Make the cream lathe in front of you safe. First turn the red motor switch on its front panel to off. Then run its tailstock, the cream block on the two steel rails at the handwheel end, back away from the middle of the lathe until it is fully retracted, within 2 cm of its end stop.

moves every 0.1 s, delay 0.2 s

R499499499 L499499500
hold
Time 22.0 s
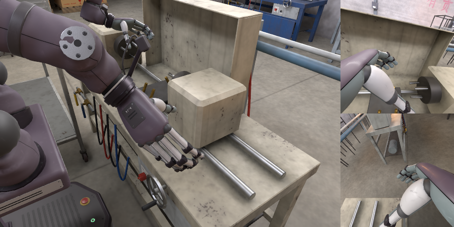C535 R506582352559568543536525410114t515476637i521609641m504609641r487610636l472611618e379506335 L465589524561564453429516431114t515524637i521391641m504391641r487390636l472389618e353513485

hold
hold
R499500500
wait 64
Li499500500m500508500r500502500
Li497500500m500533494r500525500l499510505
Li495500500m501565467r501559483l499545506
Li495500500m502558449r503568452l503575481
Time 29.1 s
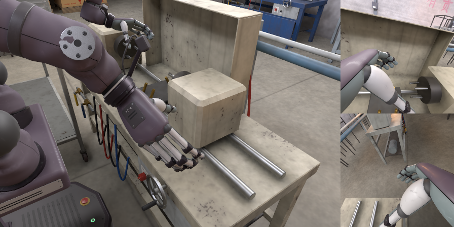C535 R506582352559568543536525410114t515476637i521609641m504609641r487610636l472611618e379506335 L465589524561564453429516431114t515524637i521391641m504393641r487390636l472389618e353513485

Lm502533452r504545440l506562447
Li499500500r502516462l505527444
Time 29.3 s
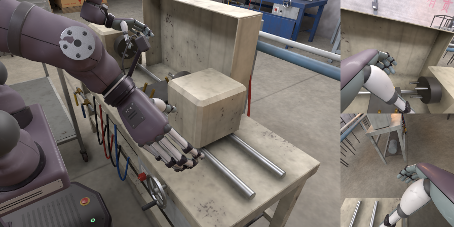C535 R506582352559568543536525410114t515476637i521609641m504609641r487610636l472611618e379506335 L465589524561564453429516431098t515525637i518391641m505432630r487423633l471408626e353513485

Lm501502491l503502470
Lm500500496r500500493l501498489
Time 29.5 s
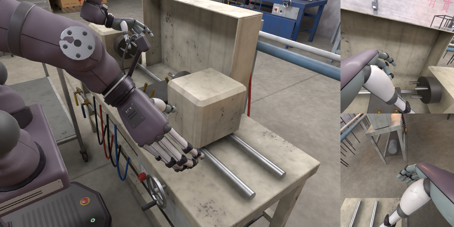C535 R506582352559568543536525410114t515476637i521609641m504609641r487610636l472611618e379506335 L465589524560564453429516431084t515525637i515391641m505461597r490462600l473457611e353513485

Lm500500498l501499495
hold
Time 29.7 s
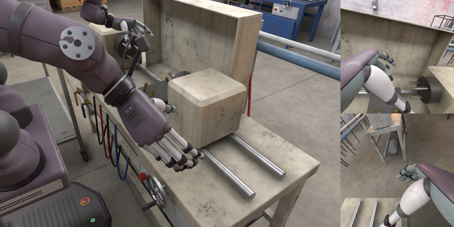C535 R506582352559568543536525410114t515476637i521609641m504609641r487610636l472611618e379506335 L465589524561564453429516431082t515525637i515391641m507465582r491468576l477469567e353513485

hold
Le497501503
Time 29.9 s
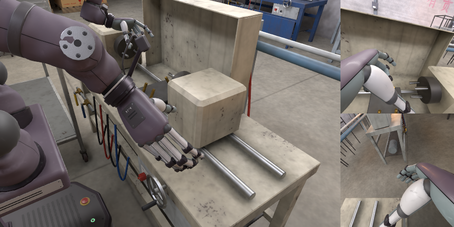C535 R506582352559568543536525410114t515476637i521609641m504609641r487610636l472611618e379506335 L465589524561564453429516431082t515525637i515391641m506465580r491468571l478468564e353513485

hold
Le492503507
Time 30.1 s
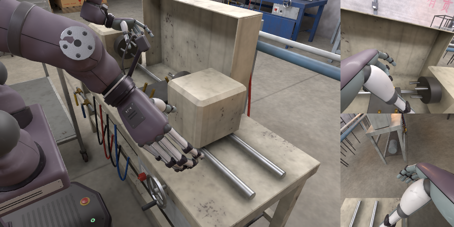C535 R506582352559568543536525410114t515476637i521609641m504609641r487610636l472611618e379506335 L465589524561564453429516431082t515525637i515391641m507465580r491468570l478468563e353513485

hold
L499499499t500495502i500506500e490503507
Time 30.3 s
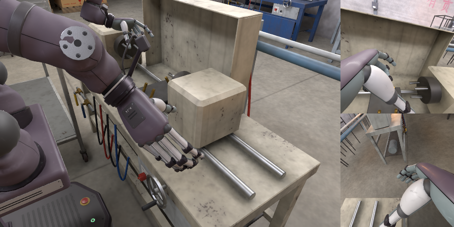C535 R506582352559568543536525410114t515476637i521609641m504609641r487610636l472611618e379506335 L465589524561564453429516431082t515525637i515391641m507465580r491468570l478468563e353513486

L499499497501499500500t500489502i500512500
L499499494502497501500t500489502i500512500
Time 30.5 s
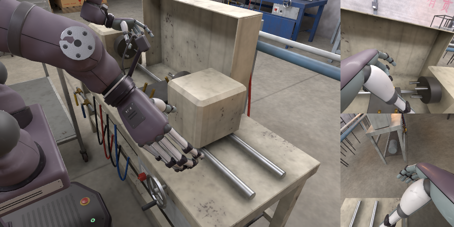C535 R506582352559568543536525410114t515476637i521609641m504609641r487610636l472611618e379506335 L465589524560564453429516431082t515525637i515391641m507465580r491468570l478468563e351514487

L499499488503493502500t500487500i500512500
L500498482504490503500t500488500i500512500
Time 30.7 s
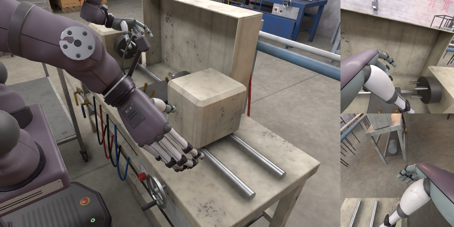C535 R506582352559568543536525410114t515476637i521609641m504609641r487610636l472611618e379506335 L465589524561564453429516431073t515519639i515397641m507465580r491468570l478468563e350514488

L500498476506486504500t500489500i500512500
L499499470507483506500t500488500i500512500
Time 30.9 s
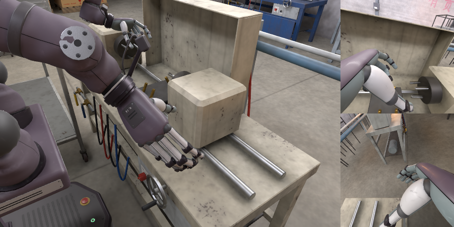C535 R506582352559568543536525410114t515476637i521609641m504609641r487610636l472611618e379506335 L465589523561565456431517429061t515511640i515405641m507465580r491468570l478468563e349513487

L499500465508480506500t500496500i500504500e483490481
L499500461509479506500t501482499i501517497m500500497r500500497l500500498
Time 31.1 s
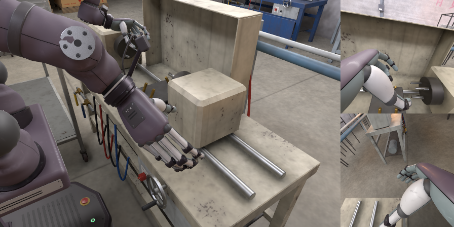C535 R506582352559568543536525410114t515476637i521609641m504609641r487610636l472611618e379506335 L465589520563568462436518425048t515503640i515414641m507465580r491468570l478468563e346512484

L498501457509478505500t500498500i500503500m500500501r501500500l500501500
L498503452509477504500m500500501r500500501l500500501
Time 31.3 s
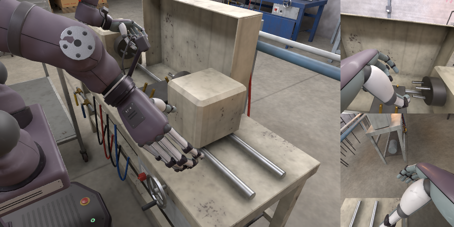C535 R506582352559568543536525410114t515476637i521609641m504609641r487610636l472611618e379506335 L465590515564572472444519419040t515497640i515419641m507465580r491468570l478468563e344510480

L498505447508477503500t499505500l500500501
L497507443507477502500
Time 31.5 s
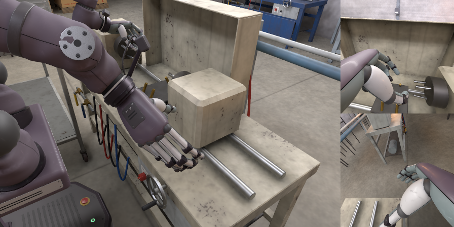C535 R506582352559568543536525410114t515476637i521609641m504609641r487610636l472611618e379506335 L465590509565574484454521414027t516488640i516428639m507465579r491468569l478468562e342509478

L496510438505478500500
L495513434504480498500
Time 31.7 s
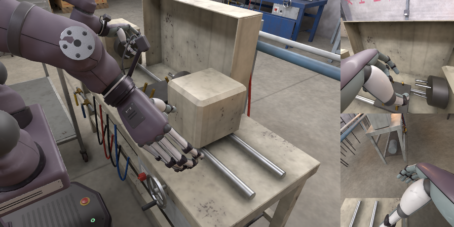C535 R506582352559568543536525410114t515476637i521609641m504609641r487610636l472611618e379506335 L465591501565576496465525410035t515494640i515423641m507465580r491468570l478468563e343508476

L494517432502482495500
L493521431499484493500
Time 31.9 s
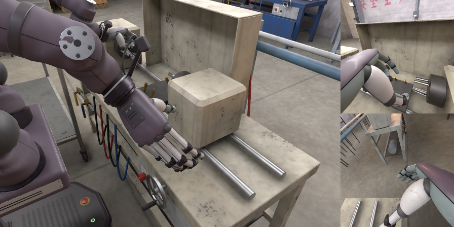C535 R506582352559568543536525410114t515476637i521609641m504609641r487610636l472611618e379506335 L464592492564576507477528407035t515493640i515423641m507465580r491468570l478468563e348508475

L491526432496485492500
L490530434493486492500
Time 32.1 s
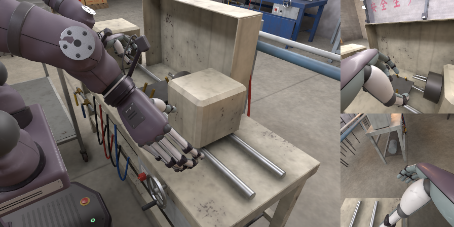C535 R506582352559568543536525410114t515476637i521609641m504609641r487610636l472611618e379506335 L464594481565575515488530405035t515493640i515423641m507465580r491468570l478468563e356508474

L490534438491487492500
L489538441489487492500
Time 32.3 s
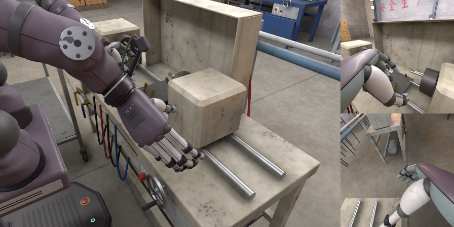C535 R506582352559568543536525410114t515476637i521609641m504609641r487610636l472611618e379506335 L462598470567572519497528404035t515493640i515423641m507465580r491468570l478468563e366510472

L489543445487487493500
L489547448486486495500
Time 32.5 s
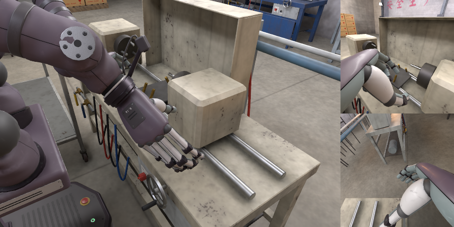C535 R506582352559568543536525410114t515476637i521609641m504609641r487610636l472611618e379506335 L461603460569570521506524403035t515493640i515423641m507465580r491468570l478468563e376513468

L489551453486484497500e557536476
L489555458486482499500
